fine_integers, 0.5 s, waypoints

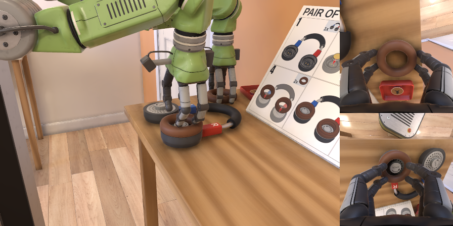R 422 -93 71, -10 22 -97, -39 89 24, 39, tips 18 -27 147, 18 28 147, -18 28 147, -18 -28 147. L 537 186 14, 0 0 -100, -12 99 0, 84, tips 19 51 147, 18 -49 146, -18 -50 146, -18 51 146. Base. Camera 426 -704 317, -5 93 -38, 100 4 -3
42151,-9339,7117,6235,-30070,-3699,3946,1820,-2726,14659,1842,2821,14663,-1842,2811,14703,-1842,-2799,14665,53739,18591,1428,-1942,31355,-3,8441,1859,5096,14661,1842,-4945,14628,-1842,-4966,14632,-1842,5079,14631,0,0,0

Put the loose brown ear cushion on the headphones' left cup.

42002,-9289,6410,6212,-30000,-3917,4554,1792,-3362,14798,1842,2874,14641,-1842,2863,14697,-1842,-3178,14758,53712,18572,3689,-1942,31386,37,6408,1859,4539,14660,1842,-3928,14629,-1842,-3880,14635,-1842,4004,14637,4,-14,-1
